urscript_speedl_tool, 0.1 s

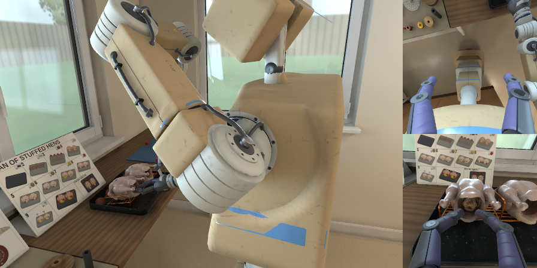R -283 587 1037, -92 32 24, 25 0 97, 20, tips 0 -19 146, 0 17 147. L -81 285 709, 0 100 0, 44 0 90, 126, tips 0 75 146, 0 -74 147. Base. Camera 659, -1 32 95, 100 3 0

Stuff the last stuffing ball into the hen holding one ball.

speedl(in_tool([0.017, 0.004, -0.146, 0.00, 0.00, 0.00]), a=5) # right
rq_move(203) # right
set_thumb([0.000, 0.000, 0.000]) # right
set_index([0.000, 0.000, 0.000]) # right
speedl(in_tool([0.000, 0.000, 0.000, 0.00, 0.00, 0.00]), a=5) # left
rq_move(0) # left
set_thumb([0.000, 0.000, 0.000]) # left
set_index([0.000, 0.000, 0.000]) # left
set_base([0.000, 0.000, 0.00])
